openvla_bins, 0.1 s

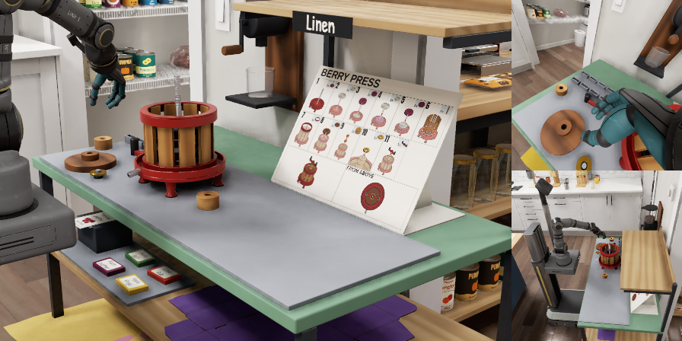R -367 -164 1773, -45 78 43, 66 -4 75, 32, tips 12 17 105, 18 62 105, 4 61 105. Base. Camera 558, 0 -95 -30

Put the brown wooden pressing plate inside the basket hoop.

124 134 134 131 123 123 103 128 128 128 128 128 128 128 128 128 128 128 128
